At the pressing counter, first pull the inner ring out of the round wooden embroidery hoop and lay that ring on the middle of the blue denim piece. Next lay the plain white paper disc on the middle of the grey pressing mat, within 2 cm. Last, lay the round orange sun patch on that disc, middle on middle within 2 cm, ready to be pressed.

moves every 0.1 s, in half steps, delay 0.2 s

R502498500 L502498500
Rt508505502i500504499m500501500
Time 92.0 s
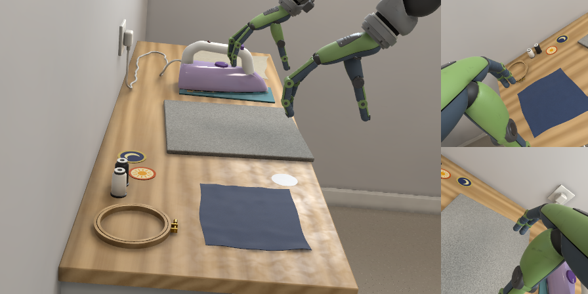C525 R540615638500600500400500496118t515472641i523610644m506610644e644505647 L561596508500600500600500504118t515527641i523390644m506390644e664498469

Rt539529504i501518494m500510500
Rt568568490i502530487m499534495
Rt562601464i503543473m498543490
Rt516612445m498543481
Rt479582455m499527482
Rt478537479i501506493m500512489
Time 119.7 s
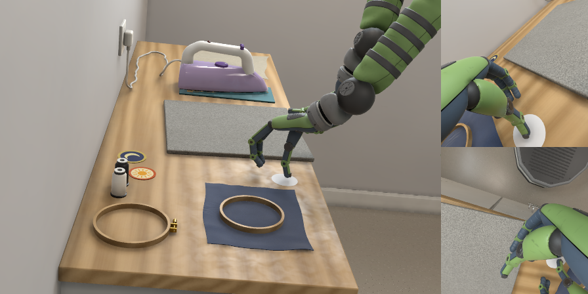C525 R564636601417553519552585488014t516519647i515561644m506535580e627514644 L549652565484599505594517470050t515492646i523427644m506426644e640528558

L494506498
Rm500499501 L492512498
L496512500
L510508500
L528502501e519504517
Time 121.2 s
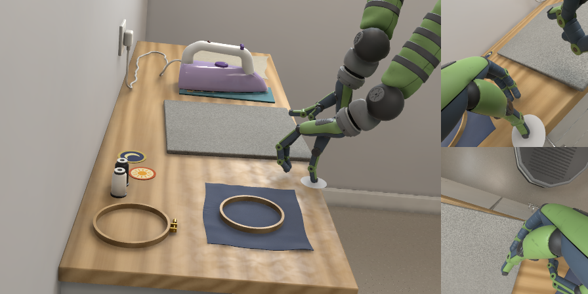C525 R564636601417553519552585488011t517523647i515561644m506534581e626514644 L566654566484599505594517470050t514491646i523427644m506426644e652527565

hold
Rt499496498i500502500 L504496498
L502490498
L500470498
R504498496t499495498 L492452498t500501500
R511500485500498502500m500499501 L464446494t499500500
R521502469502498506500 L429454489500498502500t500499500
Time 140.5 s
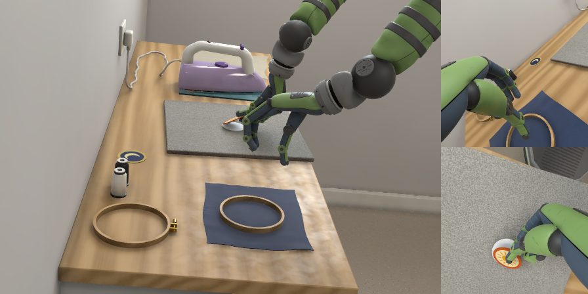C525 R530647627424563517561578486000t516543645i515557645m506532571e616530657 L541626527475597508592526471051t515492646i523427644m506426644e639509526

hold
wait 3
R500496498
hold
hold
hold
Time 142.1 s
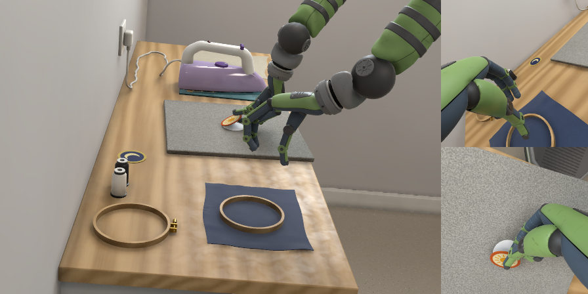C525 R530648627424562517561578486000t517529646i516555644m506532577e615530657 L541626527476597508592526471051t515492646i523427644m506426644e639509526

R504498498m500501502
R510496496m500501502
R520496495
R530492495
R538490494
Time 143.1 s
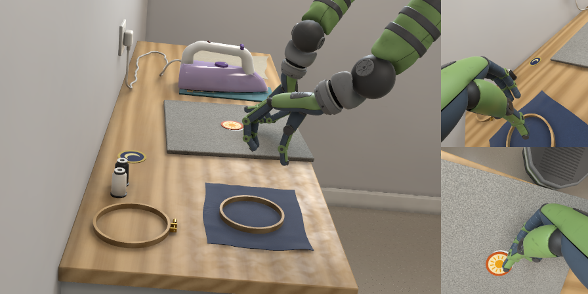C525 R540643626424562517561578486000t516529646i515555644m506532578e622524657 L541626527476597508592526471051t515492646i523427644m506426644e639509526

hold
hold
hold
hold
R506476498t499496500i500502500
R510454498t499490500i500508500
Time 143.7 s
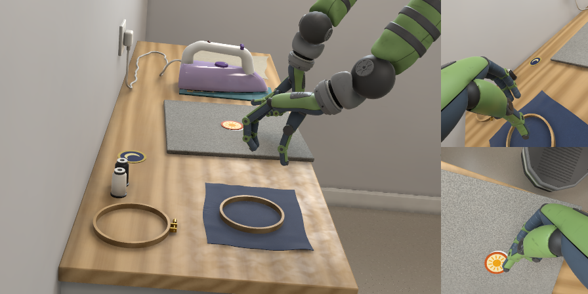C525 R542639626424562517561578486000t516529646i515555644m506532578e625521656 L541627527476597508592526471051t515492646i523427644m506426644e639509526

R518426497t498485500i499513500
R522410497t498481499i499516500
R522404497t499482499i500515500m500501502
R520410495t499487498m500502502
R514430497
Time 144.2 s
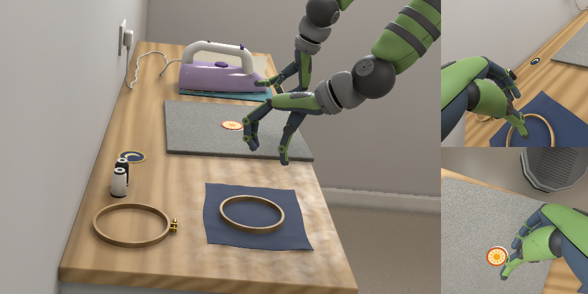C525 R545624625424562517561578486028t516510646i515574644m506532580e635513656 L541626527476597508592526471051t515492646i523427644m506426644e639509526

R510450498t499497499m501501500
R506472498
hold
Rt499498500
hold
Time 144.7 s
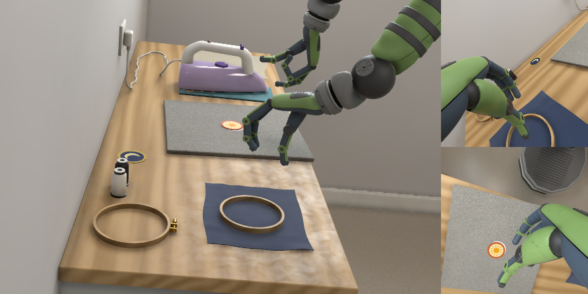C525 R547614625424562517561578486036t516505646i515578644m507534581e642509655 L541626527476597508592526471051t515492646i523427644m506426644e638509526

hold
hold
hold
hold
hold
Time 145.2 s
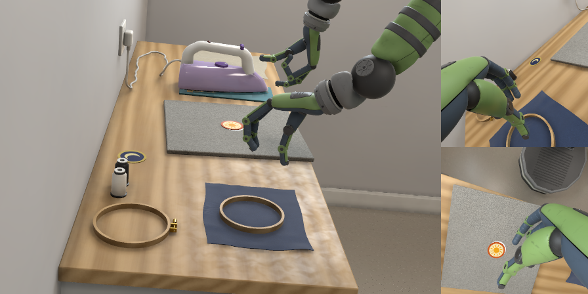C525 R547614625424562517561578486037t516504646i515578644m507534581e642509655 L541626527476597508592526471051t515492646i523427644m506426644e639509526

hold
hold
hold
hold
hold
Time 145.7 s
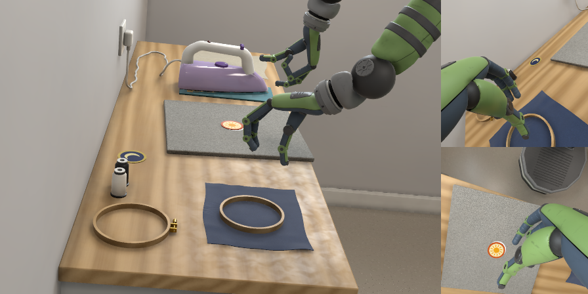C525 R547614625424562517561578486037t516504646i515578644m507534581e642509655 L541626527476597508592526471051t515492646i523427644m506426644e639509526

done
